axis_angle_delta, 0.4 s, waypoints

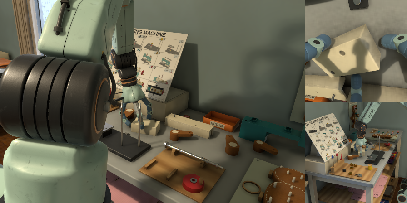R 436 219 26, 8 -26 -96, 66 74 -14, 77, tips 0 -46 146, 40 23 146, -40 23 147. Base. Camera -208 -283 435, 76 53 -37, 58 -81 5

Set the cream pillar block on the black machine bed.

position: 0.0 0.0 -1.0; rotation: 0.22 -0.19 0.96 0.5; thumb: 0.0 0.0 0.0; index: 0.0 0.0 0.0; middle: 0.0 0.0 0.0
base: 0.0 0.0 0.0
